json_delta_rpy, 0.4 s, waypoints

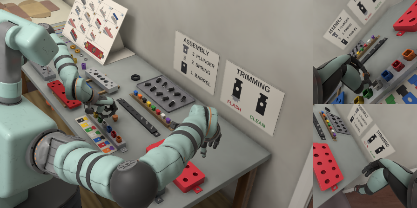R 452 -426 193, 0 0 -100, 99 17 0, 37, tips 13 14 105, 18 65 105, 3 64 106. L 445 31 57, 9 -2 -100, -98 17 -9, 0, tips 14 -30 90, 16 -46 91, 6 -37 55. Base. Camera -229 -843 934, 59 55 -60, 69 -72 3

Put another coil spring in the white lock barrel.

{"right": {"position": {"x": 0.0, "y": 0.1, "z": 0.0}, "grip": 0.47, "thumb": {"thumb_x": 0.1, "thumb_y": -0.2, "thumb_z": 0.0}, "index": {"index_x": -0.1, "index_y": -0.1, "index_z": 0.7}, "middle": {"middle_x": 0.0, "middle_y": 0.1, "middle_z": 0.0}}, "left": {"position": {"x": -18.9, "y": 3.4, "z": -7.2}, "rotation": {"roll": 0.2, "pitch": 0.3, "yaw": 0.0}, "thumb": {"thumb_x": 0.6, "thumb_y": -3.1, "thumb_z": -1.5}, "index": {"index_x": 0.5, "index_y": 3.3, "index_z": -1.6}, "middle": {"middle_x": 0.0, "middle_y": 0.0, "middle_z": 0.1}}, "base": {"forward": 0.1, "left": 0.1, "turn_left": 0.0}}
